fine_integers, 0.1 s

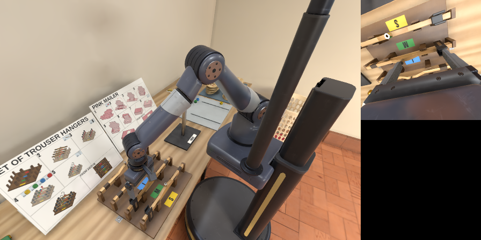R 219 502 124, 0 -2 -100, -27 96 -2, 109. Base. Camera -172 708 776, 55 -58 -60, -71 -71 4
21947,50157,12390,-4311,31101,-310,10950,0,0,0

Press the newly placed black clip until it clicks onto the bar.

21951,50227,11136,-4307,31103,-322,10950,2,1,-1
